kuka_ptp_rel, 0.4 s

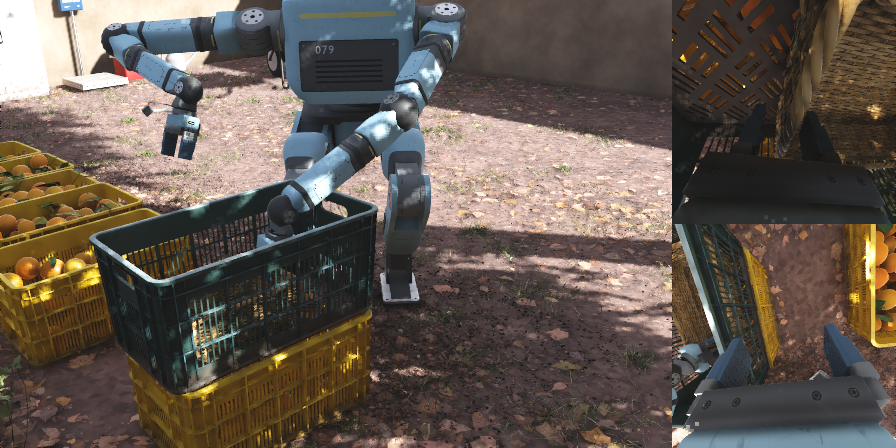R joints 55 89 -77 136 49 -73 -78, 399 -461 650, 33 -21 -92, -71 -70 -10, 90. L joints 64 -17 -114 35 98 -52 97, 597 -182 387, -3 -21 -98, 69 -71 13, 44. Torso joints 13. Camera 2185 125 1149, -93 -8 -37, -7 100 -3

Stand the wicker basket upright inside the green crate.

L: PTP_REL {A1 2.24, A2 1.49, A3 0.49, A4 4.17, A5 -0.65, A6 -0.69, A7 2.59}
